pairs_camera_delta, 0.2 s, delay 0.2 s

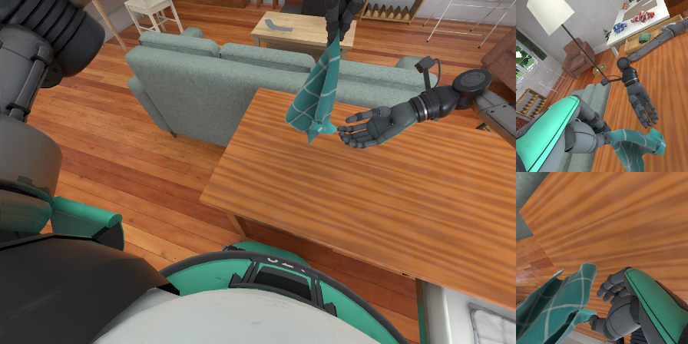R 231 -122 449, -99 12 -2, 2 33 95, 30, tips 15 24 124, 21 69 125, 4 69 125, -12 70 122, -27 72 109. L 144 -256 314, 11 50 86, -96 28 -4, 0, tips 14 -40 125, 21 -51 126, 4 -51 126, -13 -47 121, -27 -49 110. Base. Head 15 54. Camera 1277, -3 -49 -87

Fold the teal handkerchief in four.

R: position x=-5 y=+1 z=+1 rotation rx=+0.1 ry=+0.0 rz=-0.1 grip=-1 thumb thumb_x=+0 thumb_y=+0 thumb_z=+0 index index_x=+0 index_y=+0 index_z=+0 middle middle_x=+0 middle_y=+0 middle_z=+1 ring ring_x=+0 ring_y=-1 ring_z=+0 little little_x=+0 little_y=+0 little_z=+0 | L: position x=+0 y=+0 z=+0 thumb thumb_x=+3 thumb_y=-23 thumb_z=-9 index index_x=-1 index_y=+13 index_z=-5 middle middle_x=+0 middle_y=+5 middle_z=-2 ring ring_x=+0 ring_y=+0 ring_z=+0 little little_x=+0 little_y=+0 little_z=+0 | base forward=+0 left=+0 turn_left=+0.0
